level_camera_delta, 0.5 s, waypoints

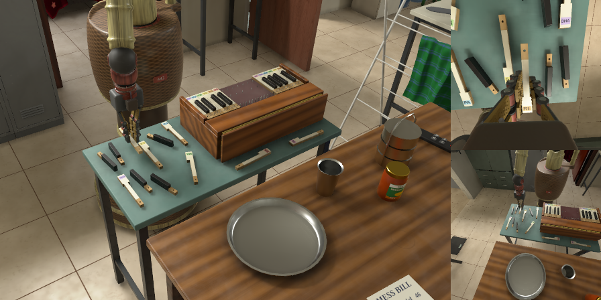R -273 907 1154, 0 100 -1, -83 -1 -55, 12. Base. Camera 975, 3 64 77, 100 -4 0

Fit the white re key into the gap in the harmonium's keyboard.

R599402560501499499488 B500500500
